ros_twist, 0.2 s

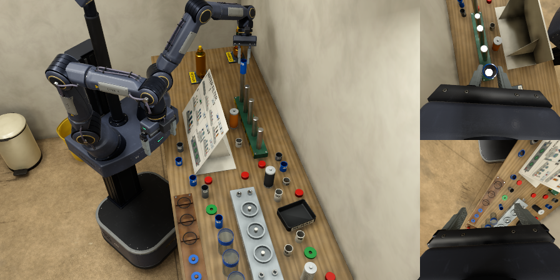R 425 -132 434, 0 0 -100, 0 100 0, 110. L 243 585 281, 32 -44 -84, -81 -59 0, 31. Base. Camera 1163 -707 1416, -45 51 -73, 76 65 -2

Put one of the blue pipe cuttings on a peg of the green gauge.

right_twist: {linear: {x: 0.000, y: 0.000, z: 0.000}, angular: {x: 0.00, y: 0.00, z: 0.00}}
right_gripper: {position: 0.110}
left_twist: {linear: {x: 0.001, y: 0.000, z: -0.154}, angular: {x: 0.00, y: 0.00, z: 0.00}}
left_gripper: {position: 0.000}
cmd_vel: {linear: {x: 0.000, y: 0.000}, angular: {z: 0.00}}
